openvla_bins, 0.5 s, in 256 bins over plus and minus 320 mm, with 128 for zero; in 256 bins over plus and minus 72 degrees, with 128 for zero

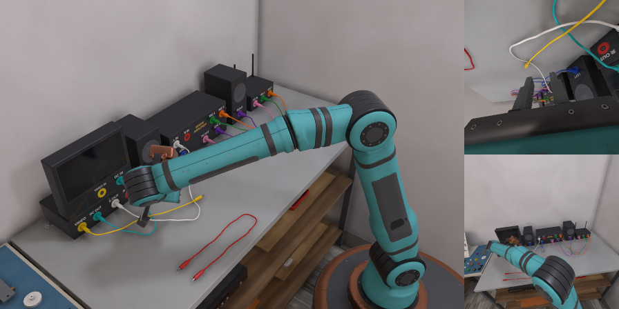R -184 120 1248, 13 19 97, -99 -9 15, 30. Camera 955, -2 -80 -60

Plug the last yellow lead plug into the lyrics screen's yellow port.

135 123 138 129 132 130 68
